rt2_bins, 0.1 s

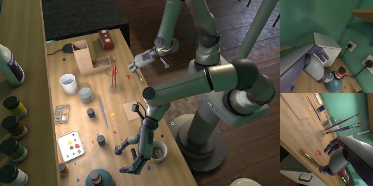R 443 -223 872, 5 -46 -89, 100 1 5, 50, tips 16 18 137, 26 85 138, 6 85 138, -11 30 88. L 698 290 980, 82 0 -57, 1 -100 0, 52, tips 16 -17 137, 26 -85 137, 5 -86 138, -11 -31 88. Camera 727 551 1690, -22 -58 -79, -94 35 0

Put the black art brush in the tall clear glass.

0 128 128 128 128 128 128 120 128 121 128 129 135 128 128 117 123 128 128 128 128 128 128 128 128 128 130 128 128 128 128 128 128 128 128 128 128 128 128
